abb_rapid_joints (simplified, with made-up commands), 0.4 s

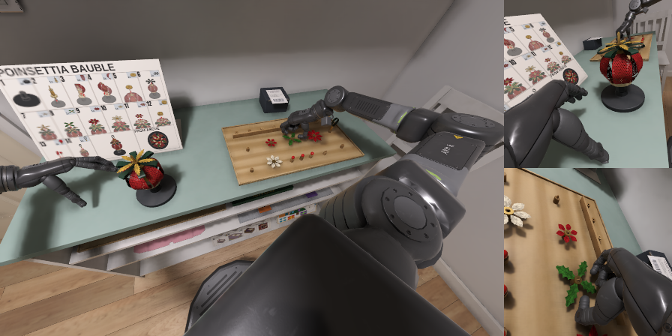R joints 104 102 -112 89 118 -49 -53, 360 -574 819, 0 -1 -100, 90 44 0, 24, tips 16 20 106, 16 74 108, 6 44 75, -10 40 66, -21 39 60. L joints 67 21 -43 51 106 -86 -48, 562 84 861, -37 -39 -85, -31 91 -29, 96, tips 15 12 123, 21 -106 124, 4 -106 125, -13 -107 122, -28 -104 102. Torso joints 229. Base. Head -43 49. Camera 99 -55 1307, 40 -44 -80, -67 -74 7
T_ROB_R: MoveAbsJ [103.9,102.1,-111.9,89.0,117.7,-49.4,-53.1], v10, fine, tool0;
T_ROB_R: g_MoveTo 24.4;
T_ROB_R: Set_thumb [16.1,19.6,106.4];
T_ROB_R: Set_index [16.3,74.4,107.6];
T_ROB_R: Set_middle [6.0,43.5,74.6];
T_ROB_R: Set_ring [-10.1,40.2,66.1];
T_ROB_R: Set_little [-21.4,39.0,59.8];
T_ROB_L: MoveAbsJ [67.1,20.8,-43.2,50.5,106.0,-86.0,-48.5], v10, fine, tool0;
T_ROB_L: g_MoveTo 96.0;
T_ROB_L: Set_thumb [15.1,12.0,123.1];
T_ROB_L: Set_index [21.1,-105.7,124.2];
T_ROB_L: Set_middle [4.0,-106.2,125.3];
T_ROB_L: Set_ring [-12.5,-106.9,121.5];
T_ROB_L: Set_little [-28.1,-104.4,102.2];
Set_torso [228.7];
Set_base [0.0,0.0,0.0];
Set_head [-42.5,49.0];

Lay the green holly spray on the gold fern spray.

T_ROB_R: MoveAbsJ [103.7,102.0,-112.2,89.1,117.9,-48.9,-53.2], v10, fine, tool0;
T_ROB_R: g_MoveTo 24.3;
T_ROB_R: Set_thumb [16.2,19.9,105.8];
T_ROB_R: Set_index [16.0,74.6,107.4];
T_ROB_R: Set_middle [6.5,43.5,74.4];
T_ROB_R: Set_ring [-10.2,40.2,66.4];
T_ROB_R: Set_little [-20.6,38.6,60.0];
Set_base [0.0,0.1,0.0];
